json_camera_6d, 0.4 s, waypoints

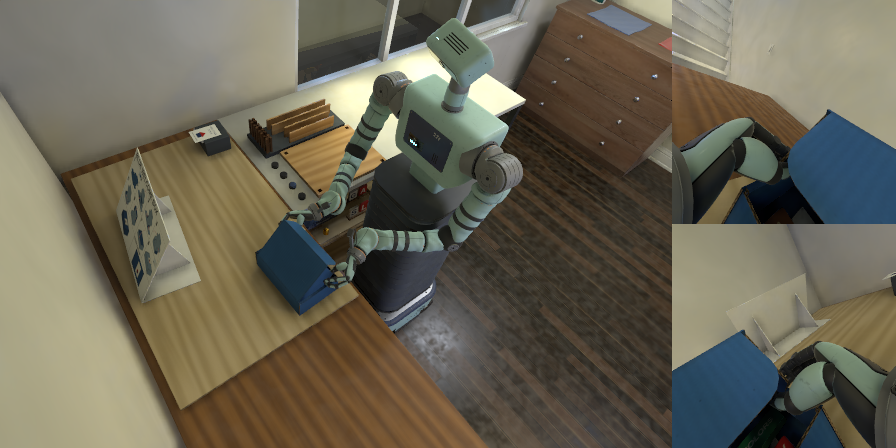R -171 32 1387, -40 84 -36, -91 -36 18, 16, tips 13 25 104, 17 55 105, 3 54 105. L -30 179 1288, -94 34 -4, -30 -77 56, 0, tips 13 -32 105, 18 -44 106, 4 -44 105. Base. Camera 2050, 9 -61 -79
{"right": {"position": [-0.171, 0.032, 1.387], "rotation": [-0.019, -0.398, -0.917, -0.915, -0.363, 0.176], "gripper": 0.016, "thumb": [0.013, 0.025, 0.104], "index": [0.017, 0.055, 0.105], "middle": [0.003, 0.054, 0.105]}, "left": {"position": [-0.030, 0.179, 1.288], "rotation": [-0.158, -0.541, -0.826, -0.302, -0.770, 0.562], "gripper": 0.000, "thumb": [0.013, -0.032, 0.105], "index": [0.018, -0.044, 0.106], "middle": [0.004, -0.044, 0.105]}, "base": [0.000, 0.000, 0.000]}

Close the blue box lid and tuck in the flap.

{"right": {"position": [-0.156, -0.026, 1.410], "rotation": [-0.016, -0.397, -0.918, -0.916, -0.362, 0.173], "gripper": 0.027, "thumb": [0.013, 0.018, 0.104], "index": [0.017, 0.062, 0.105], "middle": [0.003, 0.061, 0.105]}, "left": {"position": [-0.032, 0.179, 1.291], "rotation": [-0.166, -0.539, -0.826, -0.289, -0.774, 0.563], "gripper": 0.000, "thumb": [0.014, -0.048, 0.099], "index": [0.017, -0.034, 0.102], "middle": [0.004, -0.041, 0.103]}, "base": [-0.001, 0.000, 0.000]}
